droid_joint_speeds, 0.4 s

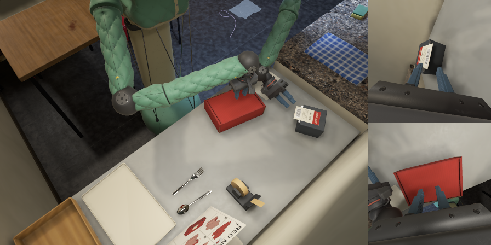R joints 63 22 -72 102 67 -101 82, 718 50 185, 0 0 -100, -14 -99 0, 30. L joints 58 49 -91 107 -12 -70 20, 844 269 86, 91 20 -35, -31 -22 -93, 36. Torso joints 832. Base. Camera 1205 -505 1151, -45 23 -86, 54 84 -5

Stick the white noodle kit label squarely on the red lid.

[0.00, 0.00, 0.00, 0.00, 0.00, 0.00, 0.00, 0.73, 0.02, -0.08, 0.04, -0.17, 0.04, 0.10, -0.03, 0.67, 0.000, 0.000, 0.000, 0.000]
